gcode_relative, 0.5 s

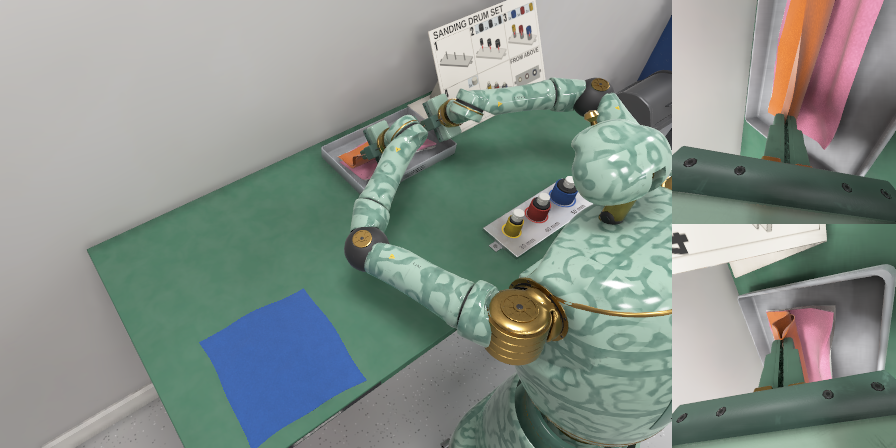R 738 -99 67, 67 1 -75, -75 1 -67, 2. L 740 92 68, 67 -1 -74, -74 1 -67, 2. Base. Camera -26 740 958, 53 -38 -76, -58 -81 0

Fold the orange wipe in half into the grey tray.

T1 G91 G1 X-22.9 Y-0.4 Z-20.4 A0.2 B1.3 C0.1 S0.0
T2 G91 G1 X-22.8 Y1.1 Z-20.6 A0.0 B1.8 C0.2 S1.5
